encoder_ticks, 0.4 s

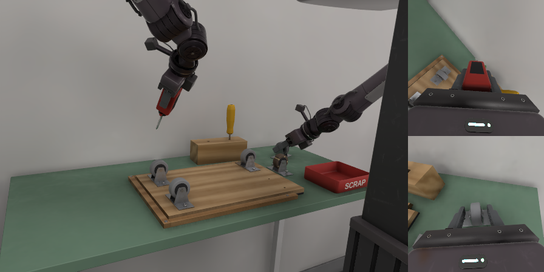R joints 27 35 -73 58 4 0 -124, 572 -203 34, 69 34 -64, 44 -90 0, 51. L joints 88 69 -142 127 10 -55 -30, 443 261 245, 71 7 -71, 58 -63 52, 42. Torso joints 946. Base. Camera -422 479 371, 91 -34 -25, -34 -94 4
2355,2452,1222,2712,2098,2049,637,51,3053,2830,429,3487,2163,1418,1704,42,946,0,0,2048

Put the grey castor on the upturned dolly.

2355,2453,1222,2715,2097,2047,637,11,3054,2831,428,3489,2167,1417,1701,32,946,0,0,2048
